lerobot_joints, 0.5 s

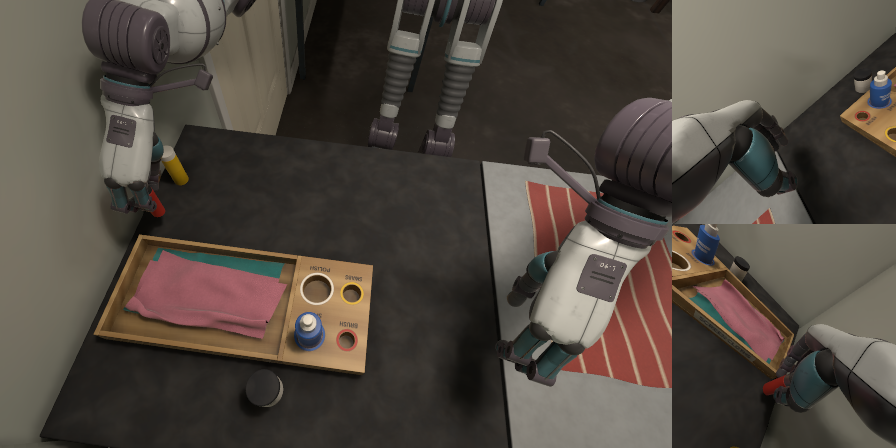R joints 29 38 -1 100 29 -73 -3, 699 -488 104, 2 -22 -98, 99 10 0, 14, tips 21 37 153, 30 74 156, 6 70 154. L joints 86 39 -81 94 45 -64 55, 808 116 174, 0 1 -100, -99 12 0, 50, tips 21 -23 153, 30 -93 154, 6 -93 154. Torso joints 525. Base. Camera 970 -109 625, -49 -7 -87, -21 98 4
{"right_j1.pos": 29.2, "right_j2.pos": 38.3, "right_j3.pos": -1.2, "right_j4.pos": 100.5, "right_j5.pos": 28.8, "right_j6.pos": -73.1, "right_j7.pos": -2.7, "right_grip.pos": 12, "right_thumb_x.pos": 20.8, "right_thumb_y.pos": 37.5, "right_thumb_z.pos": 153.4, "right_index_x.pos": 30.4, "right_index_y.pos": 73.9, "right_index_z.pos": 155.6, "right_middle_x.pos": 5.7, "right_middle_y.pos": 70.4, "right_middle_z.pos": 154.5, "left_j1.pos": 86.2, "left_j2.pos": 39.2, "left_j3.pos": -80.9, "left_j4.pos": 94.2, "left_j5.pos": 44.7, "left_j6.pos": -64.0, "left_j7.pos": 55.0, "left_grip.pos": 42, "left_thumb_x.pos": 21.2, "left_thumb_y.pos": -22.8, "left_thumb_z.pos": 153.1, "left_index_x.pos": 29.8, "left_index_y.pos": -93.0, "left_index_z.pos": 154.1, "left_middle_x.pos": 6.2, "left_middle_y.pos": -93.4, "left_middle_z.pos": 154.2, "t1.pos": 524.9, "forward.pos": 0.0, "left.pos": 0.0, "turn_left.pos": 0.0}

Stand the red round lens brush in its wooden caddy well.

{"right_j1.pos": 38.2, "right_j2.pos": 38.5, "right_j3.pos": -3.5, "right_j4.pos": 105.4, "right_j5.pos": 30.5, "right_j6.pos": -84.9, "right_j7.pos": -0.8, "right_grip.pos": 0, "right_thumb_x.pos": 23.8, "right_thumb_y.pos": 55.1, "right_thumb_z.pos": 148.4, "right_index_x.pos": 29.2, "right_index_y.pos": 60.4, "right_index_z.pos": 150.6, "right_middle_x.pos": 6.5, "right_middle_y.pos": 64.4, "right_middle_z.pos": 152.5, "left_j1.pos": 86.2, "left_j2.pos": 39.2, "left_j3.pos": -80.9, "left_j4.pos": 94.1, "left_j5.pos": 44.8, "left_j6.pos": -63.9, "left_j7.pos": 55.0, "left_grip.pos": 42, "left_thumb_x.pos": 21.3, "left_thumb_y.pos": -22.9, "left_thumb_z.pos": 153.1, "left_index_x.pos": 29.3, "left_index_y.pos": -93.3, "left_index_z.pos": 154.7, "left_middle_x.pos": 6.1, "left_middle_y.pos": -93.0, "left_middle_z.pos": 154.2, "t1.pos": 524.8, "forward.pos": 0.0, "left.pos": 0.0, "turn_left.pos": 0.0}
